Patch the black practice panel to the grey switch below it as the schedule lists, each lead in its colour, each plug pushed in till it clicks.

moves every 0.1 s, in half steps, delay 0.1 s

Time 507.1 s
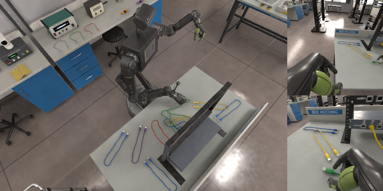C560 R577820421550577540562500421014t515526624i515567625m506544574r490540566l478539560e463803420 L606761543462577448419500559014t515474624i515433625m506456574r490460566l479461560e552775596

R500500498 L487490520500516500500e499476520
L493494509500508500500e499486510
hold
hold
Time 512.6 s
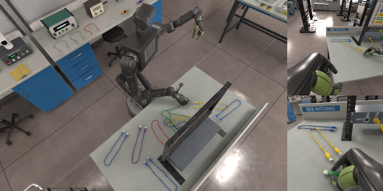C560 R583825421553576536555500417002t515535624i517558625m507545563r490543556l478541551e468805426 L604759546457577452426500567014t515474624i515433625m506456574r490460566l479461560e552772599

R489442494500504500500
R477426488500508500500
R466414483500514500500
R459412478500518500500
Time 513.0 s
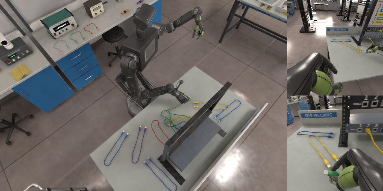C560 R579810418556576532550500413002t514535624i517558625m507545563r490543556l478541551e468804424 L604759546457577452426500567014t515474624i515433625m506456574r490460566l479461560e552772599

R454414473500520500500
R449426466500526500500e503496492
R448438458500530500500
R445450449500534500500
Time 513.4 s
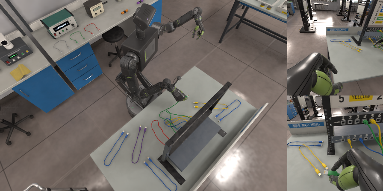C560 R569795411561576522533500406002t514535624i517558625m507545563r490543556l478541551e468804423 L604759546457577452426500567014t515474624i515433625m506456574r490460566l479461560e552772599

R444458445500536500500t503518494r500500499
R444462445500538500500
R444464443500538502500
R444464441500538502500e510494487
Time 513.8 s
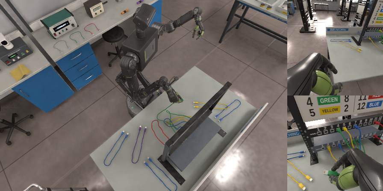C560 R557786399564576505507500400002t514535624i517558625m507545563r490543556l478541551e469804423 L604759546457577452426500567014t515474624i515433625m506456574r490460566l479461560e552772599

R446466441500538500500e511492483
R451472438500538500500e513492484
R456480433500538502500
R458484431500538502500t504517494
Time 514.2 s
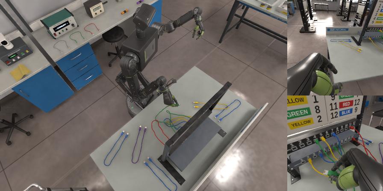C560 R546780385563576487479501402002t514535624i517558625m507545563r490543556l478541551e471802420 L604759546457577452426500567014t515474624i515433625m506456574r490460566l479461560e552772599

R458486431500538500500
R458486429498538500500
R460486429498536502500e525494498
R460486429500536500500
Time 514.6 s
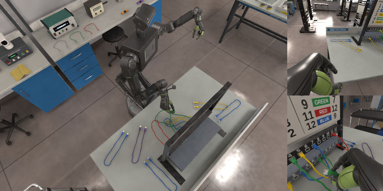C560 R537778369557576470453500412002t516535624i517558625m507545563r490543556l478541551e474800418 L604759546457577452426500567014t515474624i515433625m506456574r490460566l479461560e552772599

R462488430500538500500
R466488428500536500500
R472490429500534502500e527482482
R490498434500526502500
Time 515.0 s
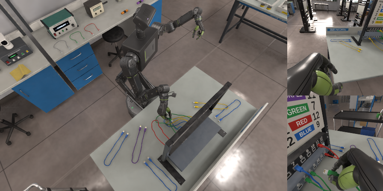C560 R530775353547577456431501427002t516535624i517558625m507545563r490543556l478541551e480797414 L604759546457577452426500567014t515474624i515433625m506456574r490460566l479461560e552772599

R509506443500516500500
R524512447498508500500
R535516453
R539520455
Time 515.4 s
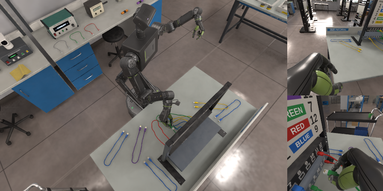C560 R535778341543577453426500433002t516535624i517558625m507545563r490543556l478541551e485794411 L604759546457577452426500567014t515474624i515433625m506456574r490460566l479461560e552772599

R537518459
R525512469
R515506482
R505502493
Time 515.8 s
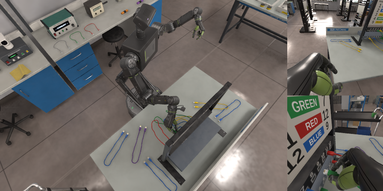C560 R541781334543577453426500433002t516535624i517558625m507545563r490543556l478541551e488791410 L604759546457577452426500567014t515474624i515433625m506456574r490460566l479461560e552772599

hold
hold
hold
hold
